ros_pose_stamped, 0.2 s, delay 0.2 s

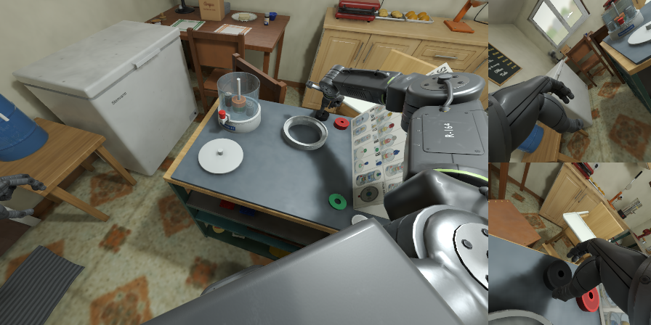R 580 -575 51, 0 0 -100, 46 -89 0, 62, tips 13 2 105, 20 77 105, 5 76 105, -8 33 55, -18 33 50. L 457 350 159, 28 -12 -95, -87 39 -31, 40, tips 13 -13 104, 20 -66 105, 5 -65 105, -8 -34 56, -18 -32 50. Base. Head -22 54. Camera 121 -27 535, 55 -22 -81, -37 -93 0
right_pose: {position: {x: 0.5797, y: -0.5755, z: 0.0510}, orientation: {x: 0.972, y: 0.236, z: 0.001, w: 0.001}}
right_gripper: {position: 0.0621}
right_thumb: {thumb_x: 0.0127, thumb_y: 0.0018, thumb_z: 0.1046}
right_index: {index_x: 0.0199, index_y: 0.0768, index_z: 0.1054}
right_middle: {middle_x: 0.0055, middle_y: 0.0764, middle_z: 0.1052}
right_ring: {ring_x: -0.0084, ring_y: 0.0335, ring_z: 0.0555}
right_little: {little_x: -0.0181, little_y: 0.0331, little_z: 0.0501}
left_pose: {position: {x: 0.4567, y: 0.3496, z: 0.1592}, orientation: {x: -0.539, y: 0.828, z: -0.130, w: 0.087}}
left_gripper: {position: 0.0399}
left_thumb: {thumb_x: 0.0126, thumb_y: -0.0132, thumb_z: 0.1044}
left_index: {index_x: 0.0199, index_y: -0.0659, index_z: 0.1053}
left_middle: {middle_x: 0.0052, middle_y: -0.0655, middle_z: 0.1052}
left_ring: {ring_x: -0.0080, ring_y: -0.0342, ring_z: 0.0557}
left_little: {little_x: -0.0176, little_y: -0.0324, little_z: 0.0501}
base: {forward: 0.0000, left: 0.0000, turn_left: 0.000}
head: {pan: -0.379, tilt: 0.937}

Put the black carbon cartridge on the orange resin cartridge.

right_pose: {position: {x: 0.5790, y: -0.5745, z: 0.0292}, orientation: {x: 0.971, y: 0.237, z: 0.001, w: 0.002}}
right_gripper: {position: 0.0485}
right_thumb: {thumb_x: 0.0127, thumb_y: 0.0083, thumb_z: 0.1046}
right_index: {index_x: 0.0199, index_y: 0.0682, index_z: 0.1054}
right_middle: {middle_x: 0.0055, middle_y: 0.0681, middle_z: 0.1052}
right_ring: {ring_x: -0.0084, ring_y: 0.0336, ring_z: 0.0548}
right_little: {little_x: -0.0179, little_y: 0.0331, little_z: 0.0502}
left_pose: {position: {x: 0.4567, y: 0.3495, z: 0.1592}, orientation: {x: -0.539, y: 0.828, z: -0.130, w: 0.087}}
left_thumb: {thumb_x: 0.0127, thumb_y: -0.0131, thumb_z: 0.1044}
left_index: {index_x: 0.0199, index_y: -0.0657, index_z: 0.1053}
left_middle: {middle_x: 0.0046, middle_y: -0.0661, middle_z: 0.1060}
left_ring: {ring_x: -0.0080, ring_y: -0.0344, ring_z: 0.0552}
left_little: {little_x: -0.0174, little_y: -0.0324, little_z: 0.0502}
